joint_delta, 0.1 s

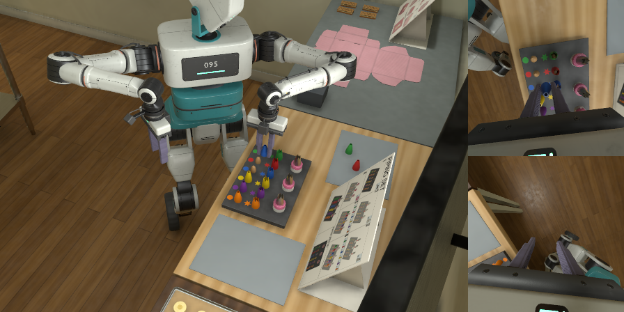R joints 125 52 -110 118 -68 88 132, 381 -220 176, 0 0 -100, -94 -34 0, 57. L joints 101 41 -95 118 99 -89 40, 383 147 111, 0 1 -100, 58 81 1, 26. Torso joints 294. Base. Camera 1446 -227 1223, -68 17 -71, 22 98 2

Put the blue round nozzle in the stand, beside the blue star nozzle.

L473448492483471525535474 B500500500
